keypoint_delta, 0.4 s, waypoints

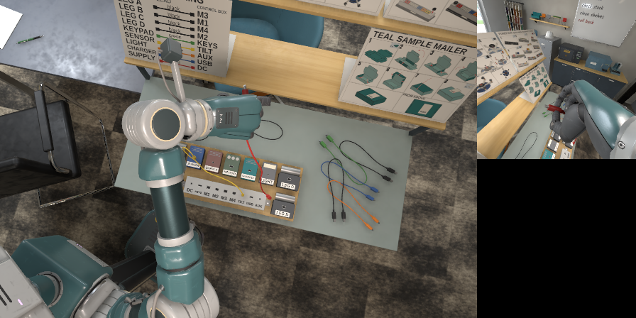R 13 567 211, 17 87 46, 98 -13 -12, 0, tips 16 35 106, 20 56 108, 7 45 62, -11 43 56, -22 42 51. Base. Camera 2155, -1 99 16, 100 1 0

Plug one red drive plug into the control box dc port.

R438534591469508490479509496t504521487i503481486m500500500r500500500l501500500 B500500500
